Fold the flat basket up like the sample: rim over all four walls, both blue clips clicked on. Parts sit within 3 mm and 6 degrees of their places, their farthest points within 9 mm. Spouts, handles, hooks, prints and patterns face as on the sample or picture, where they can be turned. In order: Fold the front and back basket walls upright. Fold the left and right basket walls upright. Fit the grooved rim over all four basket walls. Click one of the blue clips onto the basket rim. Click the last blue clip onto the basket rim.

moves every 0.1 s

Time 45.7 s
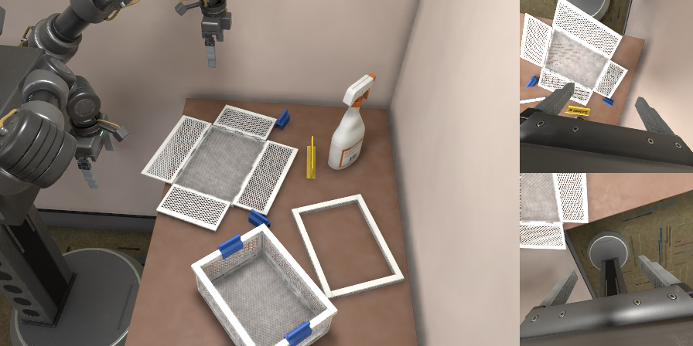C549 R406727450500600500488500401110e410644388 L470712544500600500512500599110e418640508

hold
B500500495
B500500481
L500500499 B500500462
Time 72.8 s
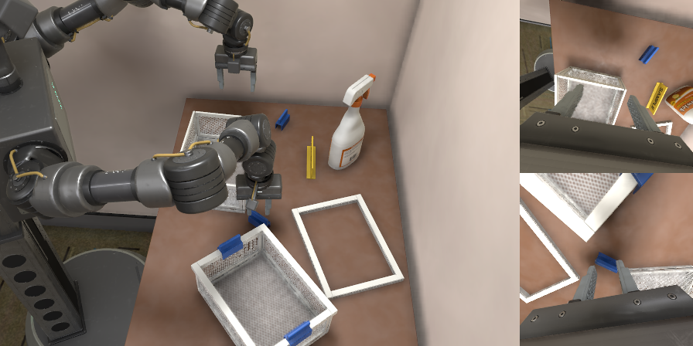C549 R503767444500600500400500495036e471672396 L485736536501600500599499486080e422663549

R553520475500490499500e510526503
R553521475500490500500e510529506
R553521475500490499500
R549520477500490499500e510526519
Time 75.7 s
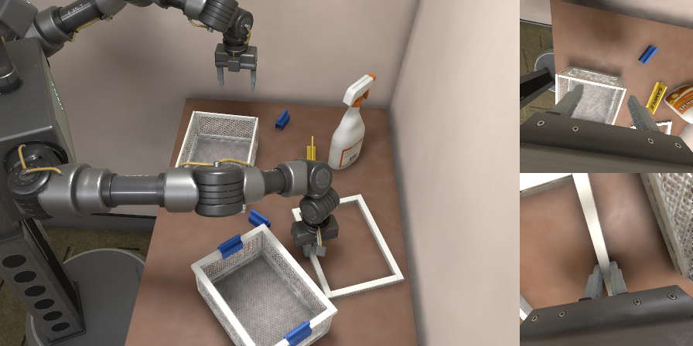C549 R536788428499600500404499474015e479698410 L485736536501600500599499486080e422662548

R500500501500500499505
hold
hold
hold
R499490500
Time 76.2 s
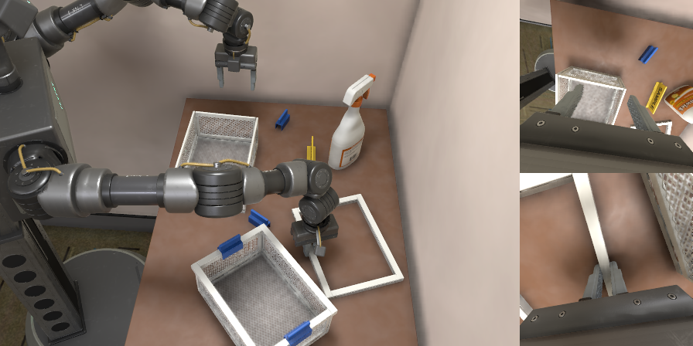C549 R536788429500600500404500474015e479697410 L485736536501600500599499486080e422662548

R498480501
R491468508
R482461515
R474456521
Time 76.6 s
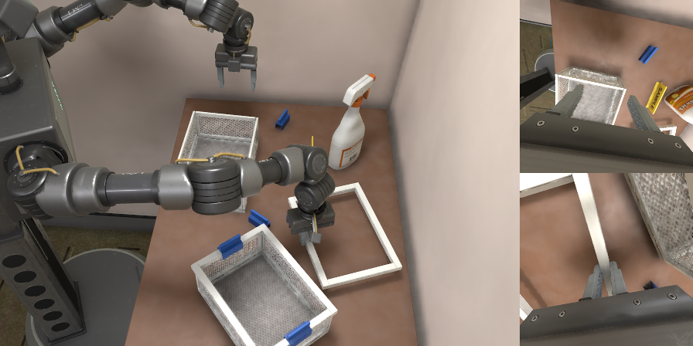C549 R531776432501600500404500474015e478690407 L485736536500600500599499486080e422662548

R470455524
R469454526
R469454526
R469455526e488464501
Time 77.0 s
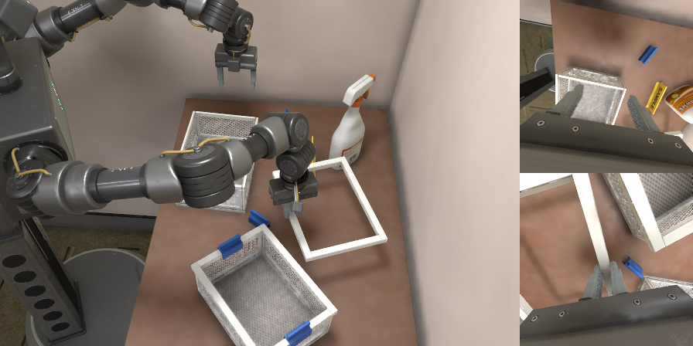C549 R520759442501600500404501474015e474677403 L485736536501600500599499486080e422662548

R468457527e487463505
R464460530500501501500e485462508
R461467532500503501500e487470508
R458477535500505501500e489477508
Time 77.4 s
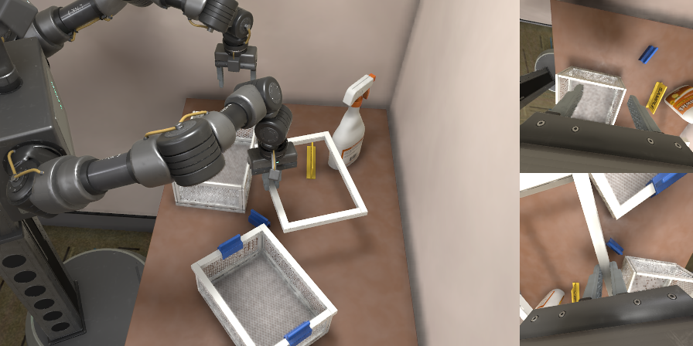C549 R508746451500600499403500475015e469664405 L485736536501600500599499486080e422663548

R456486537500506500500e490480512
R454494538500507500500e493484515
R453498539501508500500e496490518
R453499539501508501500e498495520
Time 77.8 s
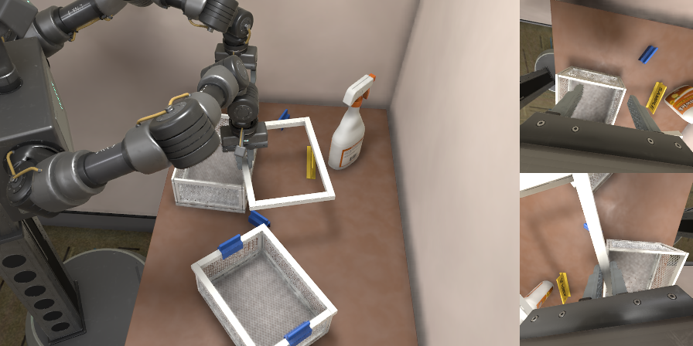C549 R489742467501600500401501486015e466658411 L485735536501600500599499486080e422662548

R453500539501508501500e499497524
R454500538500508500500
R454500539500508500500
R454500539500508500500
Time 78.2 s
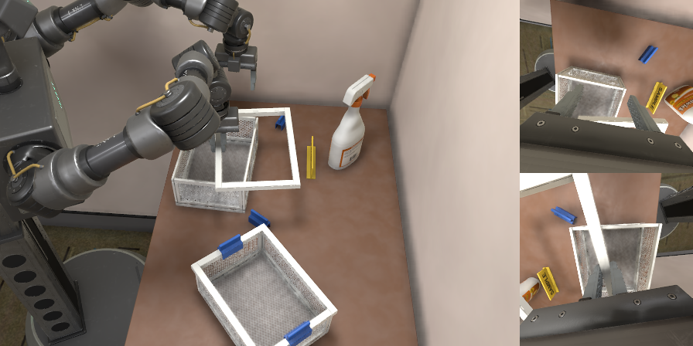C549 R472742482500600499400500496015e466656421 L485736536501600500599499486080e422662548

R453501539501508500500
R454506538501508500500
R456512536500508501500
R463521530500508501500 L500500500
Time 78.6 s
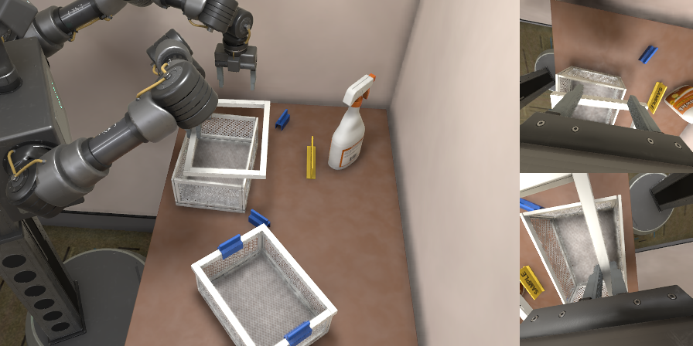C549 R454745496500600499400500507015e464657436 L485735536501600500599499486080e422662548

R472528523500507500500e499515533
R481528516501505500500
R488521510501504500500
R494511504
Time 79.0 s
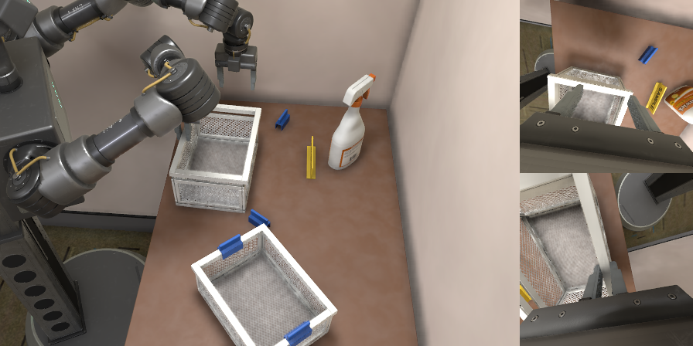C549 R447755502500600500401500514015e464663446 L485736536501600500599499486080e422662548

hold
R500500500
hold
hold
R499502499
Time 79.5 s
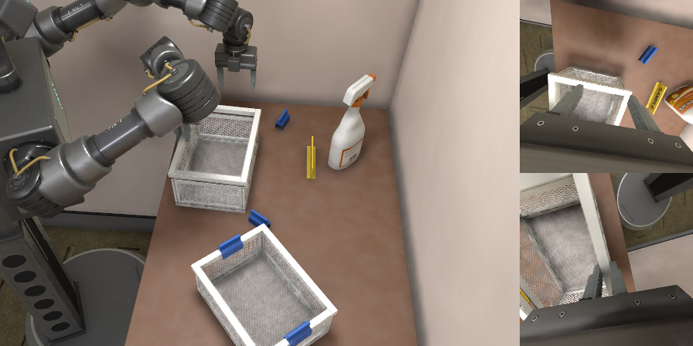C549 R447755502500600500401500514015e464664447 L485736536501600500599499486080e422662548

R499505498499499500500
R499508498
R499508499
R500509500
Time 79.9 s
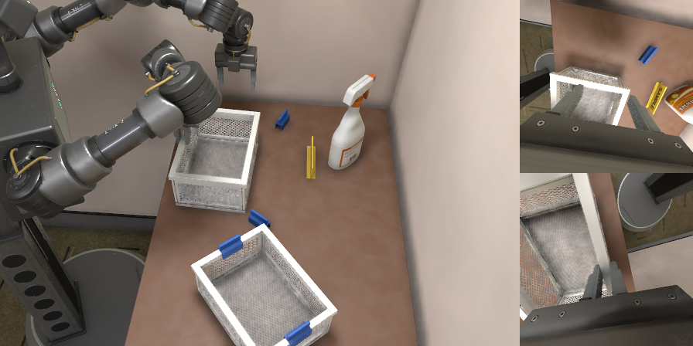C549 R447758502499600499401499513015e465666448 L485736536501600500599499486080e422662548

R500509500
R500508500
R500506500
hold
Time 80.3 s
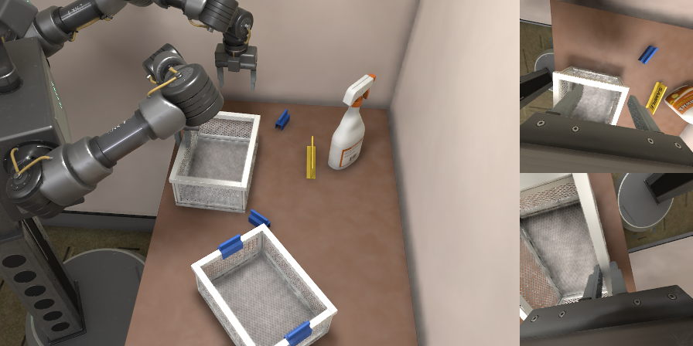C549 R447761502500600500401500514015e466668448 L485736536501600500599499486080e422662548

hold
hold
R500501500500500500515
hold
hold
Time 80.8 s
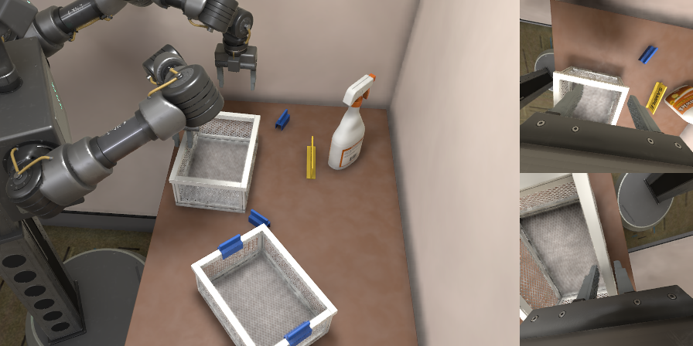C549 R447761502499600500401499514030e466668448 L485736536501600500599499486080e422662548

hold
R499495500
R499486500
R502475498500498500496
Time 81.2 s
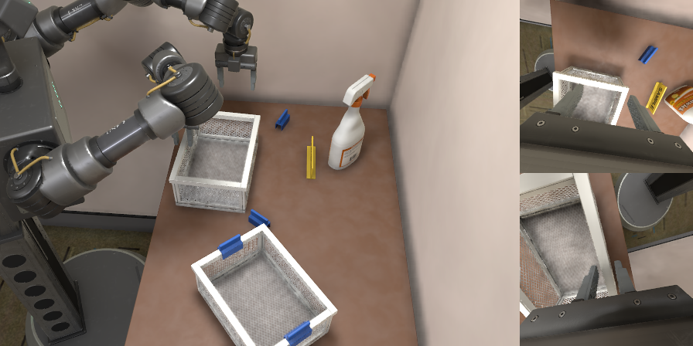C549 R447758502499600500401500514030e466667448 L485736536501600500599499486080e422662548

R506467494500494500500
R516470485500489500500
R528483474500485500500
R539495464499484500500e507494460
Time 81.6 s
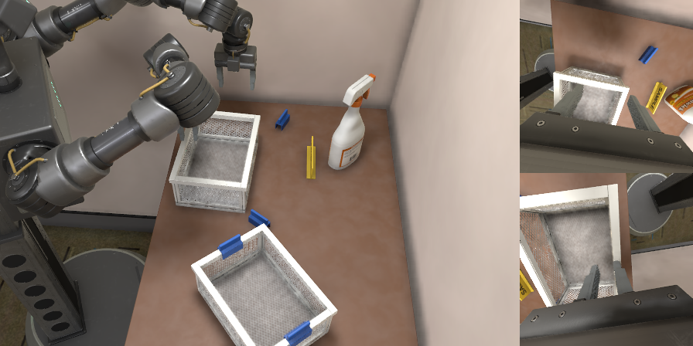C549 R454749495500600500400500499026e465660439 L485735536501600500599499486080e422662548

R544500460499483500500e507497458
R544500459500483500500e506498458
R543500460500483500500
R543499460500483499500
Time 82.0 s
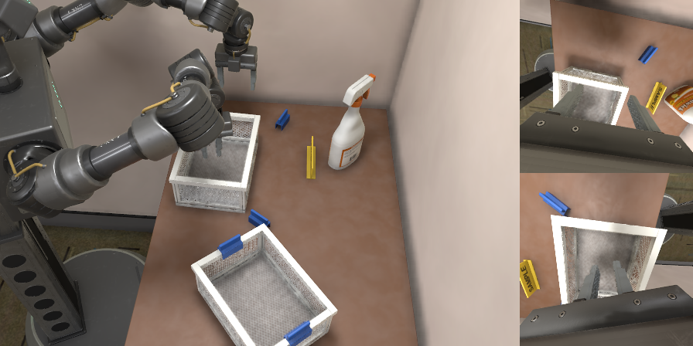C549 R471749480499600500403499477026e467659423 L485736536501600500599499486080e422662548

R543499461500483499500
R543499461500483500500
R543500461500483500500
R543501460499482500500
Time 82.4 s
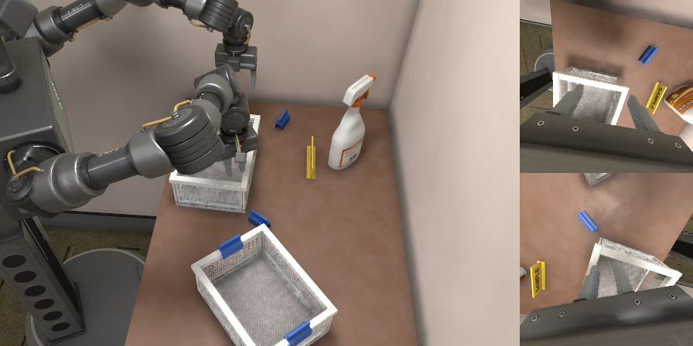C549 R487749465500600500410500456026e468661410 L485736536501600500599499486080e422662548

R542504461499482499500
R536513466500481499500e501507485
R527528475500481499500
R517540484500481500500
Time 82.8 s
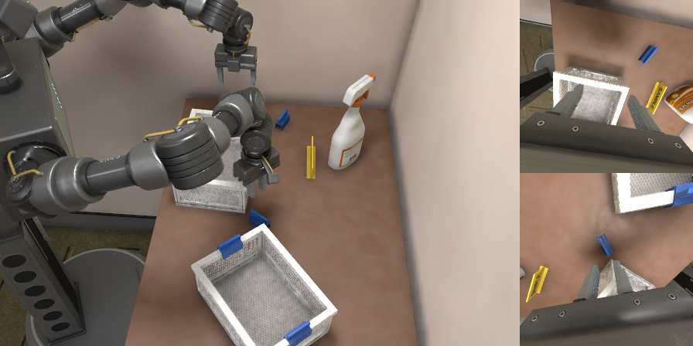C549 R500756453500600500424500435026e469664403 L485736536501600500599499486080e421663548

R508545493500484500500e514532497
R503540498500487499500e513531499
R500530500500491499500
R500519500500494499500
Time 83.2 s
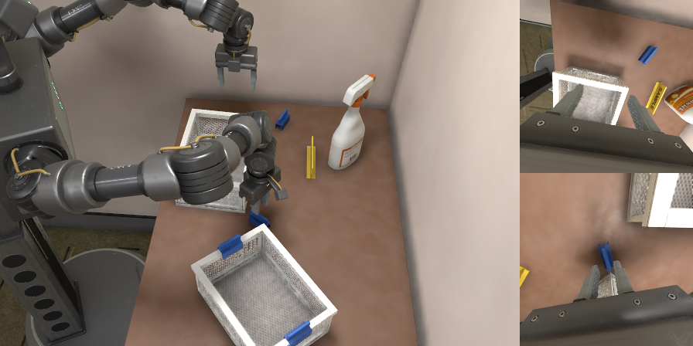C549 R501769452500600499435500424026e473674403 L485736536501600500599499486080e422663548

hold
hold
hold
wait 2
R499508500500500501496
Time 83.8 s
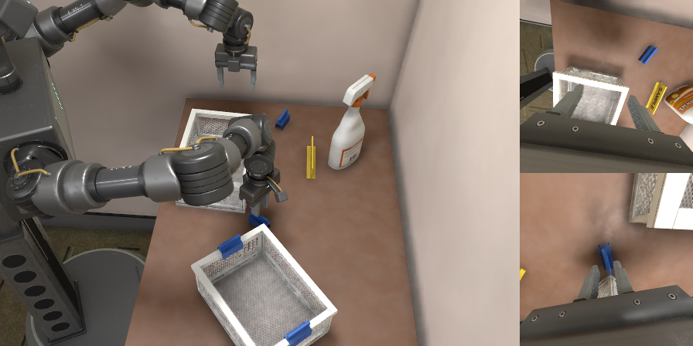C549 R501771452501600500437500423026e474676403 L485736536501600500599499486080e422663548

R499516500
R499522500
R500522500500500500496
R499518500
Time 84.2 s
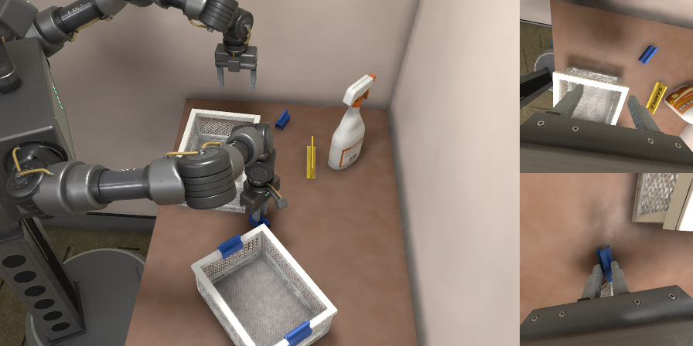C549 R501779452500600500437499423018e475680404 L485736536501600500599499486080e422663548

R499513500500500500495
R499506501
hold
R500500500
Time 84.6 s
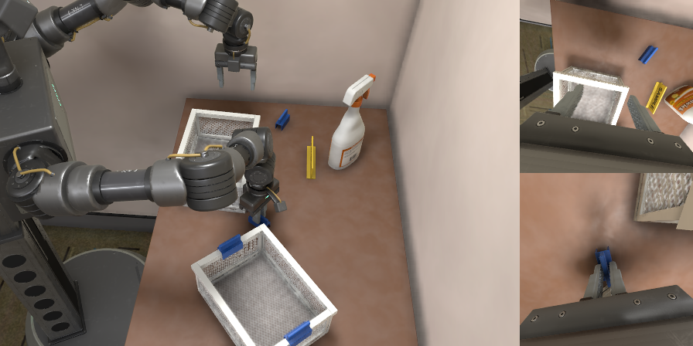C549 R501782452500600500437499423013e476682404 L485736536501600500599499486080e422663548

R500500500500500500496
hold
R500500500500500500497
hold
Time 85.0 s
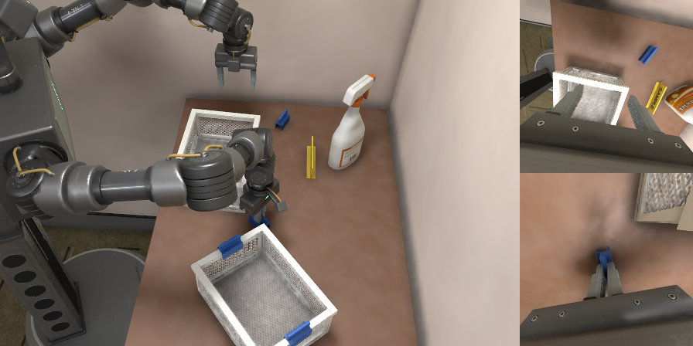C549 R501782452500600500437499423006e476682404 L485736536501600500599499486080e422663548

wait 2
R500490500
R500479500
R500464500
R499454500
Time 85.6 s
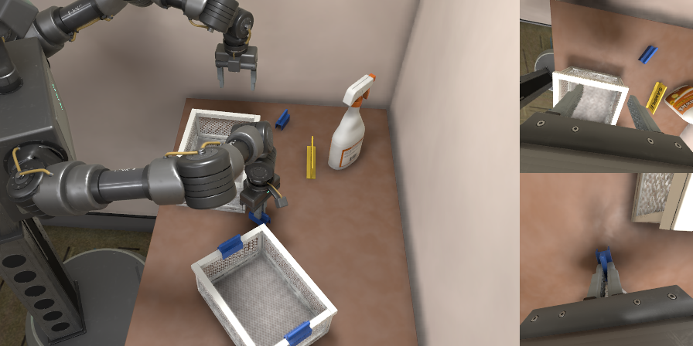C549 R501775452500600500437500423007e475678403 L485736536501600500599499486080e422663548

R499445501
R499441501
R499440501500499500500e484464499
R495442502500498500500e482463501
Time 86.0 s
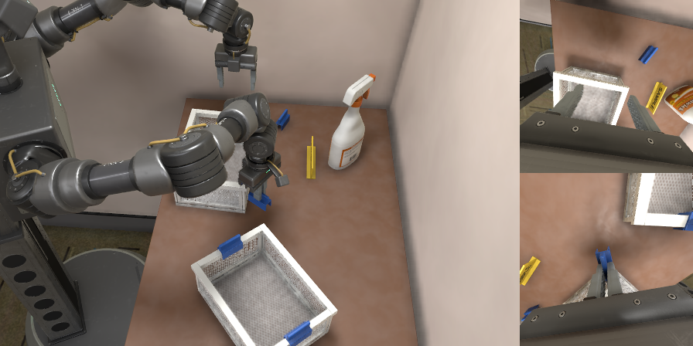C549 R501754452500600500437500422006e470666402 L485736536501600500599499486080e422663548

R483447507500493500500
R469458512500488501500
R457474517500483501500
R451489519500481500500
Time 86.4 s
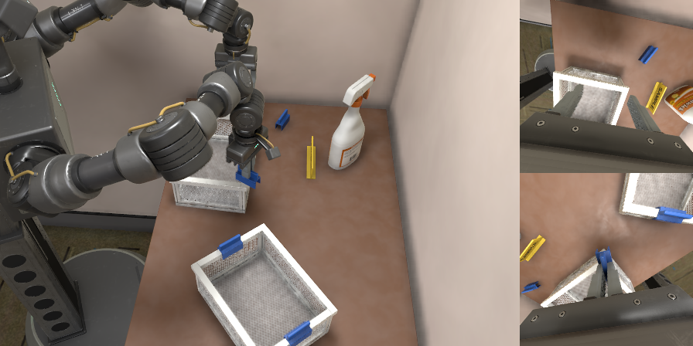C549 R491737456500600500448500415006e463654402 L485736536501600500599499486080e422663548

R450504519500480500500
R454514518500480501500
R460524516500481501500
R467529514500482501500
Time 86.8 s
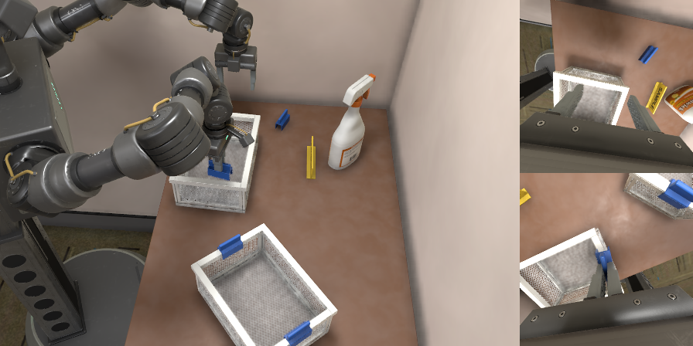C549 R474741463500600500472500404006e463654404 L485736536501600500599499486080e422663548

R476526510500486500500
R484519507500491500500
R491511503500495500500
hold
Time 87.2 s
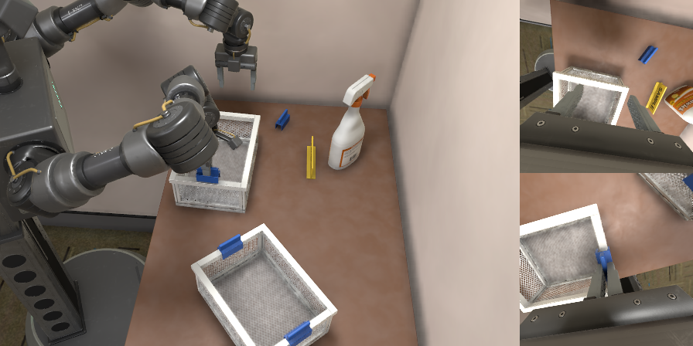C549 R467749465500600499486499401006e466657408 L485736536501600500599499486080e422663548

hold
hold
R500502500
R499506500501500498500
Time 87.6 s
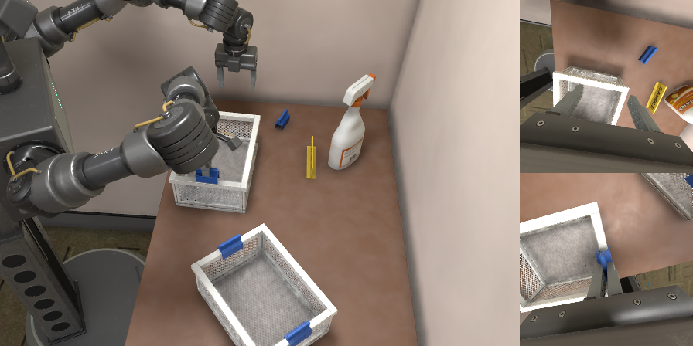C549 R466749465500600500486500401006e466657408 L485736536501600500599499486080e422663548

R499509500
R499511499
R500513500e503505505
R500514500
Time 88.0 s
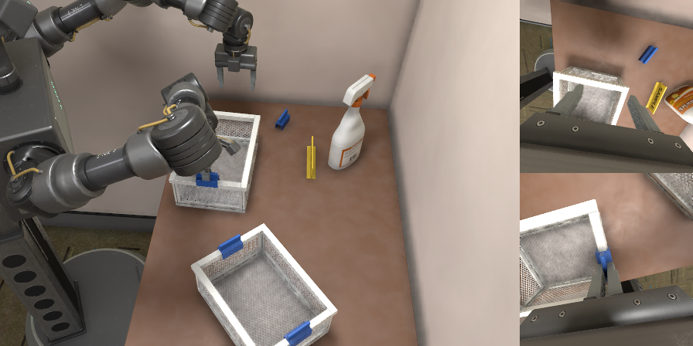C549 R466753465502600500486501401006e467660408 L485736536501600500599499486080e422663548

R500514500
R499513500
R499513500
R499515500
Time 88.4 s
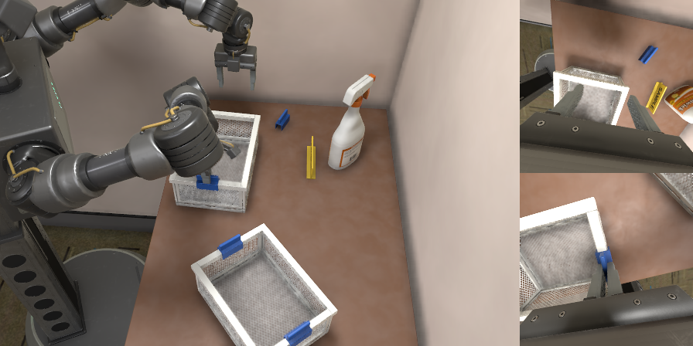C549 R466757465502600501486501401006e468661409 L485735536501600500599499486080e422662548

R499516500
R499515500
R499511500
R499506499
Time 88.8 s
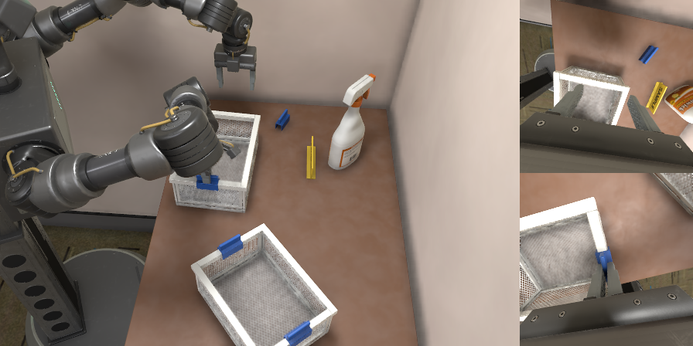C549 R466757465502600500486501401006e469662409 L485736536501600500599499486080e422663548

R499502499
R499498499
R499495500
R500493500
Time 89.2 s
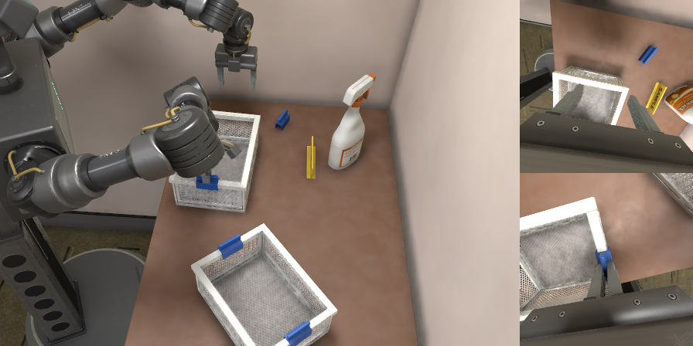C549 R466756465501600500486501401006e468661409 L485736536501600500599499486080e421663548

hold
hold
R500498501500500499500
hold
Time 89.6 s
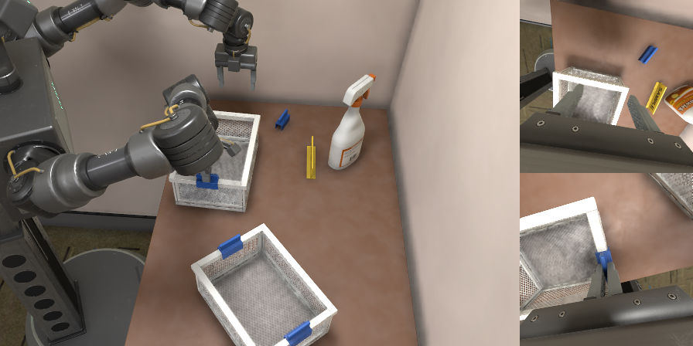C549 R466755465501600499486500401006e468660409 L485736536501600500599499486080e421662548

hold
R500503500
R500507500501500500514
hold
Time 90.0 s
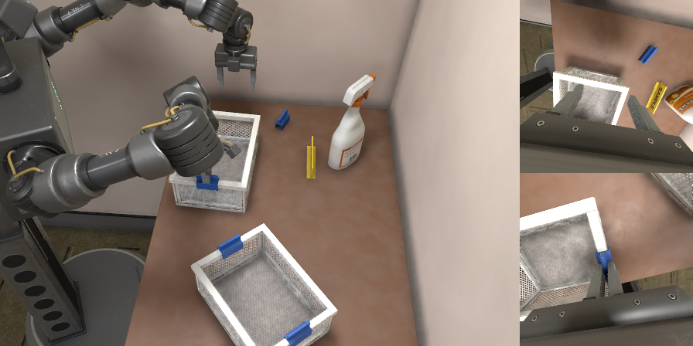C549 R466757465501600500486500401015e468661409 L485736536501600500599499486080e422662548

hold
R499501500500500499500
R499499500 L498499500
R499491500 L493494496
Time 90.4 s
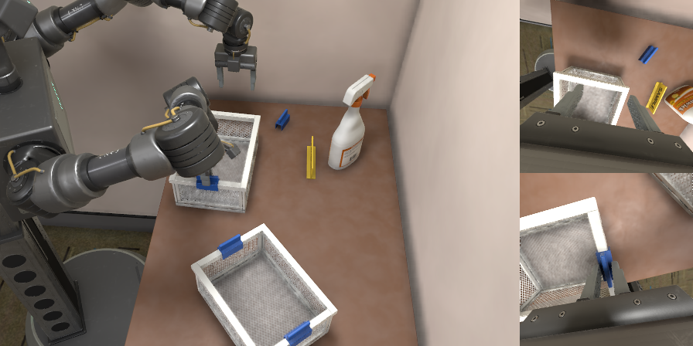C549 R466757465502600500486500401020e468662409 L485735536501600500599499486080e421662548

R502481501500500500506 L486487491e490483505
R512472504 L477479485e482471507
R524469508500500501500 L468472481e477465509
R535474512 L462467477e474462506
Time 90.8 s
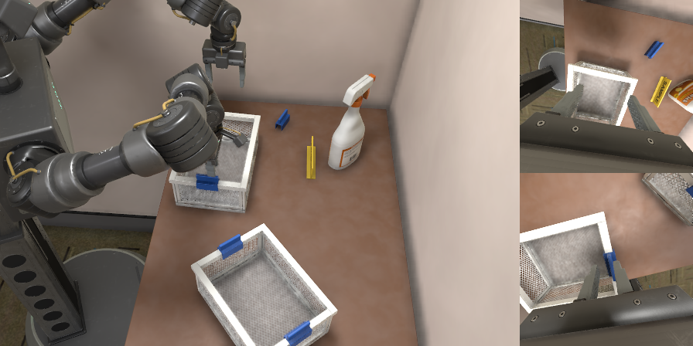C549 R472746467501600500486501401026e466657408 L475727530501600500599499486080e416653551

R539482514500500502500 L460465475e472464505
R534490512 L460464474500500501500e472467501
R525493509 L459463474e470467498
R513496505 L459463473e470469496
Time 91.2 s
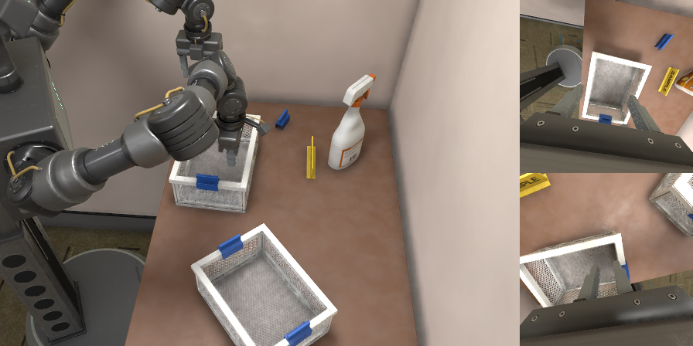C549 R484742472499600500486500401026e465656414 L460714520501600500599499486080e405640552

L457463473e470472496
R500499500 L458463473
L459464474e469475492
L459463474e466474488
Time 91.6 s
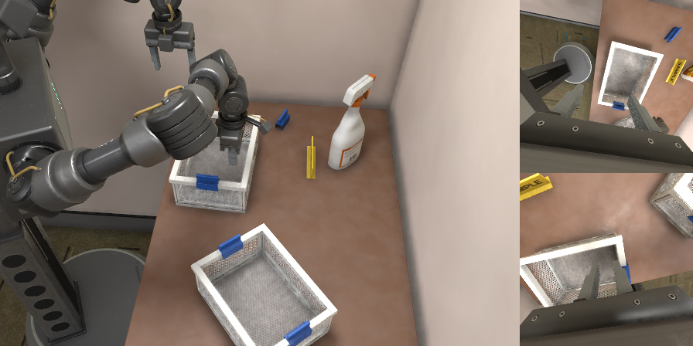C549 R485742472500600500486500401026e465656414 L445700510501600500599499486080e393630550

L459464474e466476487
L461466475e470480488
L466470478
L475477484
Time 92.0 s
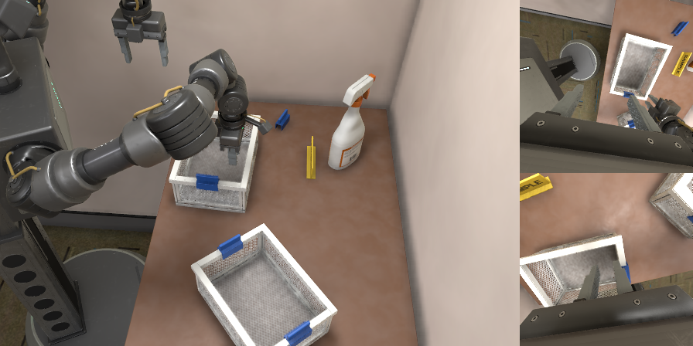C549 R484742472500600500486500401026e465656414 L431687501501600500599499486080e381622546

L483484489
L491492494
hold
hold
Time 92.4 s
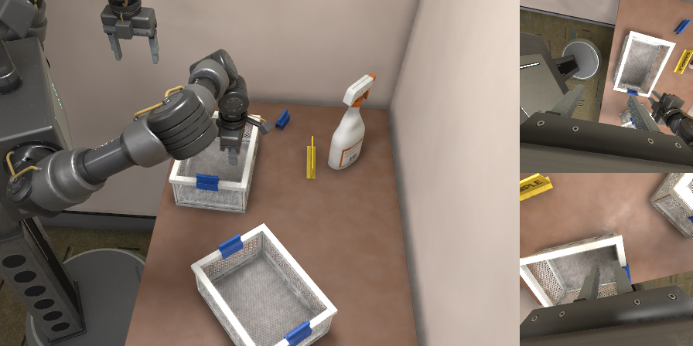C549 R485742472500600500486500401026e465656414 L427684499500600500599500486080e378620544

hold
B501500501
B506500510
B515500527
R501501502 B526501546
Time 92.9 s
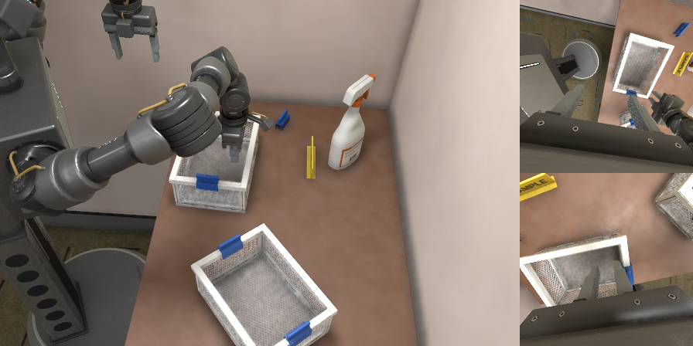C549 R485742474500600501488501401026e469656419 L427684500500600500599500488080e378620546

R503502505 B534502559
L504502507 B537502565
R501501504 B538502565
B534502558
